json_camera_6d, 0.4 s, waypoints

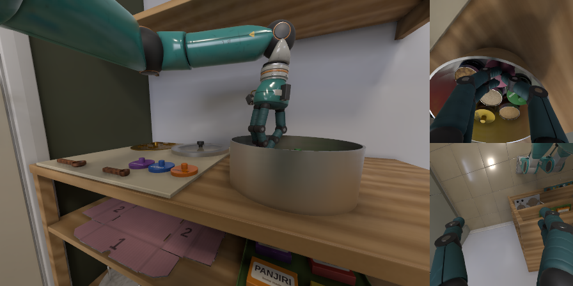R 388 -75 -183, 0 99 15, -82 -9 56, 126, tips 0 -75 146, 12 74 147, -12 74 147. L 128 5 347, -4 99 12, 89 -2 45, 0, tips 0 8 144, 12 -7 146, -12 -10 146. Base. Head 34 9. Camera 120, 0 -99 -15
{"right": {"position": [0.388, -0.075, -0.183], "rotation": [-0.566, 0.124, -0.815, -0.824, -0.090, 0.559], "gripper": 0.126, "thumb": [0.000, -0.075, 0.146], "index": [0.012, 0.074, 0.147], "middle": [-0.012, 0.074, 0.147]}, "left": {"position": [0.128, 0.005, 0.347], "rotation": [-0.445, -0.130, 0.886, 0.895, -0.015, 0.447], "gripper": 0.000, "thumb": [0.000, 0.008, 0.144], "index": [0.012, -0.007, 0.146], "middle": [-0.012, -0.010, 0.146]}, "base": [0.000, 0.000, 0.000], "head": [0.601, 0.150]}

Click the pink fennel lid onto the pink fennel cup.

{"right": {"position": [0.388, -0.075, -0.183], "rotation": [-0.566, 0.124, -0.815, -0.824, -0.090, 0.559], "gripper": 0.126, "thumb": [0.000, -0.075, 0.146], "index": [0.012, 0.074, 0.147], "middle": [-0.012, 0.074, 0.147]}, "left": {"position": [0.127, 0.018, 0.349], "rotation": [-0.444, -0.130, 0.887, 0.895, -0.013, 0.446], "gripper": 0.000, "thumb": [0.000, -0.005, 0.138], "index": [0.012, 0.003, 0.141], "middle": [-0.012, 0.002, 0.141]}, "base": [0.000, 0.000, 0.000], "head": [0.600, 0.150]}
